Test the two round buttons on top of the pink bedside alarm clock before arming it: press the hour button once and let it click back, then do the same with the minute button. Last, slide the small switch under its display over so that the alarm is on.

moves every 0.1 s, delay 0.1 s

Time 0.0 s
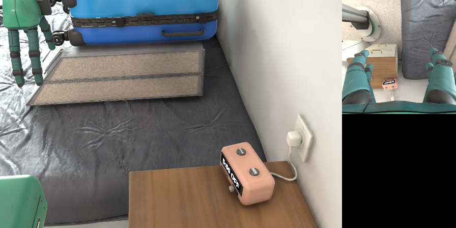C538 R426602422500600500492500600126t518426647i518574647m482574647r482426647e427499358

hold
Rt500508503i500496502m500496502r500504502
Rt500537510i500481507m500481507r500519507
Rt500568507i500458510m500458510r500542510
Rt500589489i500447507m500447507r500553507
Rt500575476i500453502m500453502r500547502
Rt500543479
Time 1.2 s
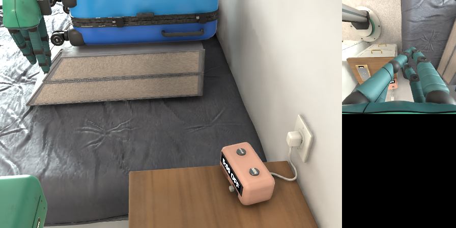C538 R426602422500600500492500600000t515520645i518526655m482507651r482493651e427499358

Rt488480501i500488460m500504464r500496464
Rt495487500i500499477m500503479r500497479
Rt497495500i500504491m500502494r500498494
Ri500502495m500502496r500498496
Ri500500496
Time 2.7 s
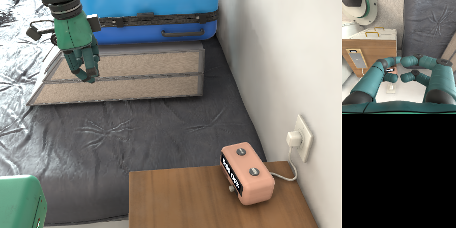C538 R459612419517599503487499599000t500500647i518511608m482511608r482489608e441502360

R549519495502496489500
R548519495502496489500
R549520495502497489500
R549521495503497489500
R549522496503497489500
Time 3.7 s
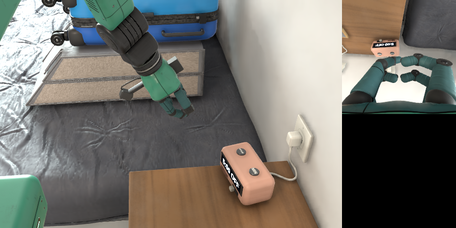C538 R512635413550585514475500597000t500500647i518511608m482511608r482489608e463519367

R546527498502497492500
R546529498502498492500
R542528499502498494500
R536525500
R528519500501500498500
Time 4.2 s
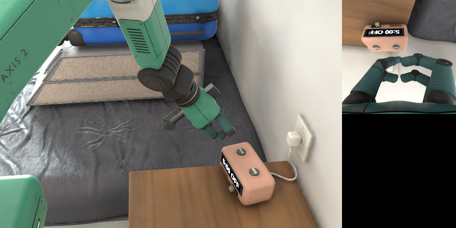C538 R534649412558580518471500596000t500500647i518511608m482511608r482489608e477534368

R520514500
R512509501
hold
hold
R499500500
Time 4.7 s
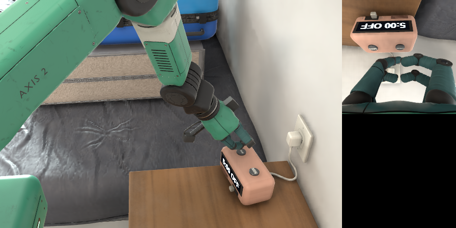C538 R539653412559579518471500596000t500500647i518511608m482511608r482489608e480540368

hold
R500501500
R499505502
R499509504
R499513503
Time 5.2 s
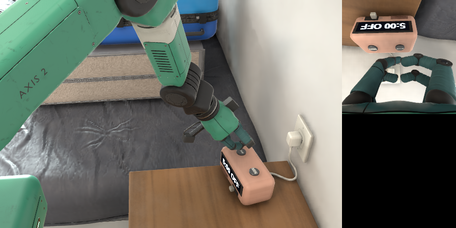C538 R539655413559579518471500596000t500500647i518511608m482511608r482489608e480541369

R500513502
R500511500
R500508500
R500504500
R500501500
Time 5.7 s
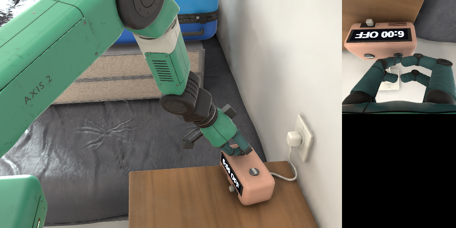C538 R539660413559579518471500596000t499500647i518511608m482511608r482489608e481545370

R500493499t501500500
R502486496
R505484485
R508487474
R510493467
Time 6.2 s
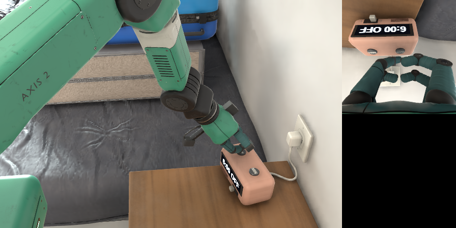C538 R540655410559579518471500596000t500500647i518511608m482511608r482489608e482539367

R510499467
R508504474
R505506483
hold
R501502498
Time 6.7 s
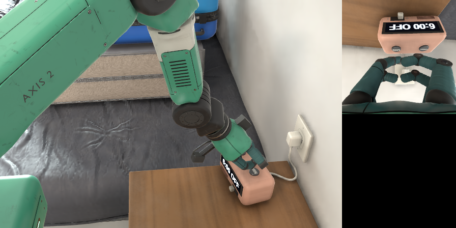C538 R544655397559579518471500596000t500500647i518511608m482511608r482489608e487537362

hold
hold
R500501500
R500507499
R500512499
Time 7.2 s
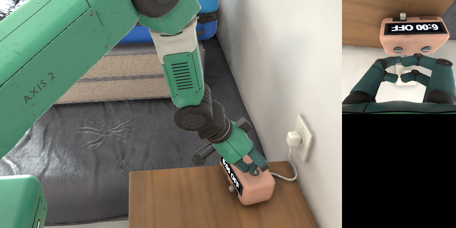C538 R544657396559579518471500596000t500500647i518511608m482511608r482489608e488538362

R501513499
R501509501
R500505500
R499501500
R499495500
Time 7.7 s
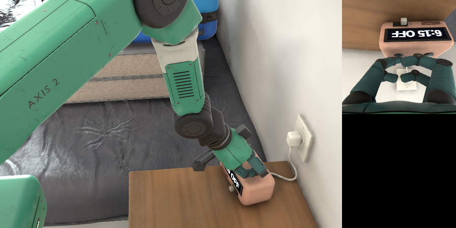C538 R544660397559579518471500596000t500500646i518511608m482511608r482489608e489541363

R496487500
R485485500
R472488501
R463497502
R462504503
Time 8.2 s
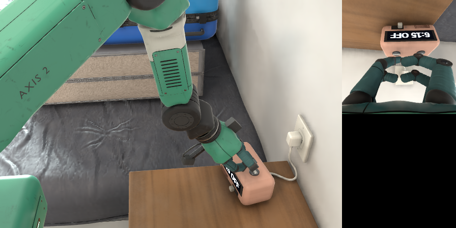C538 R533655397559579518471500596000t500500647i518511608m482511608r482489608e482534365

R469511504
R479514504
R489511502
hold
hold
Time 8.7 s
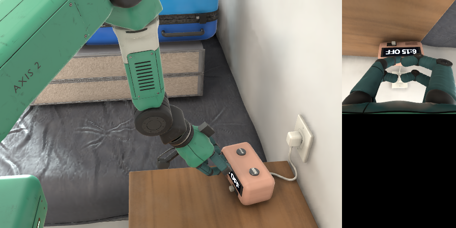C538 R525660398559579518471500596000t500500647i518511608m482511608r482489608e477537370

hold
R502513503
R504526506
R506535507
R509532507
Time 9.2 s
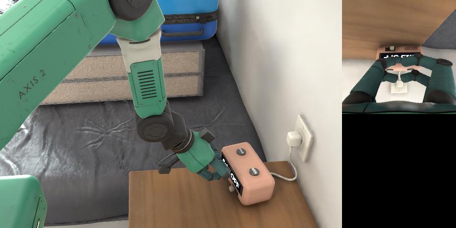C538 R526668400559579518471500596000t500500647i518511608m482511608r482489608e479546372

R509524504
R507516502
R505507497
R504503492
R504500490
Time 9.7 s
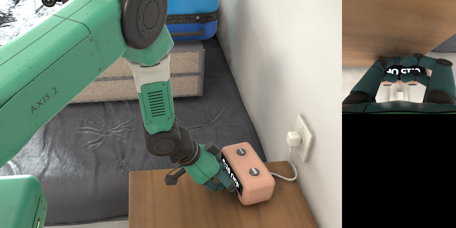C538 R530676399559579518471500596000t500501647i518511608m482511608r482489608e482553372

R503500489
R503499490
R503500491
R502500495t499498501
hold
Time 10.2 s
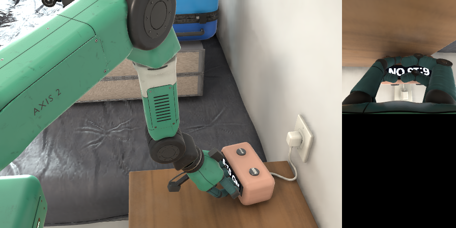C538 R531676396559579518471500596000t501502646i518511608m482511608r482489608e484553370

Rt499497501
hold
Rt499496501
R498498499
R492495499
R485488497t500497501
R478478496t501500500
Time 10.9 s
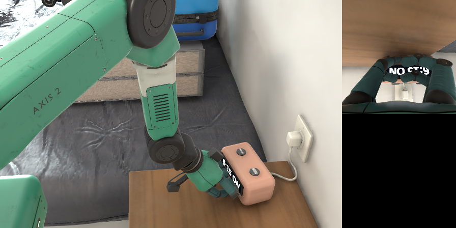C538 R529674395559579518471500596000t499498647i518511608m482511608r482489608e482550371

R473466495t501502500
R471458494
R474455494
R478457495
R485468497
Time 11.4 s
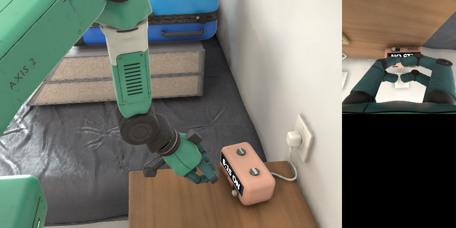C538 R515653392559579518471500596000t500500647i518511608m482511608r482489608e471529369

hold
R499496500
hold
hold
hold
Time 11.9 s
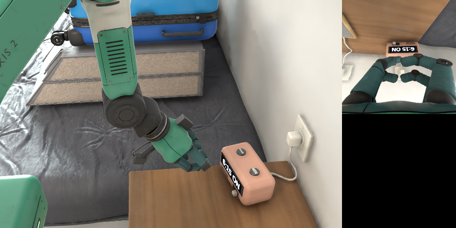C538 R513649392559579518471500596000t500500647i518511608m482511608r482489608e469525368

hold
hold
hold
hold
hold
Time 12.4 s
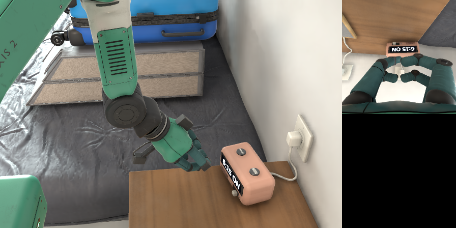C538 R513649392559579518471500596000t500500647i518511608m482511608r482489608e469526368

hold
hold
hold
hold
hold
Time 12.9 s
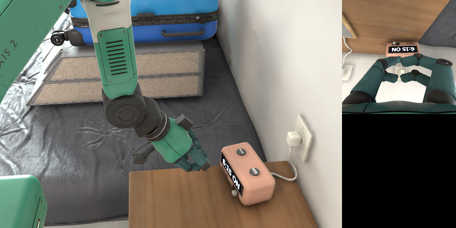C538 R513649392559579518471500596000t500500647i518511608m482511608r482489608e469526368

hold
hold
hold
hold
hold
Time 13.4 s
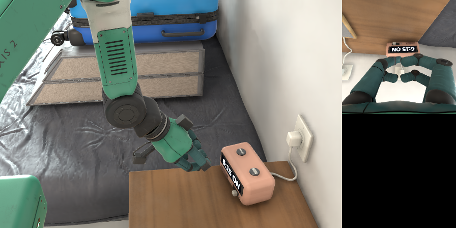C538 R513649392559579518471500596000t500500647i518511608m482511608r482489608e469526368

done
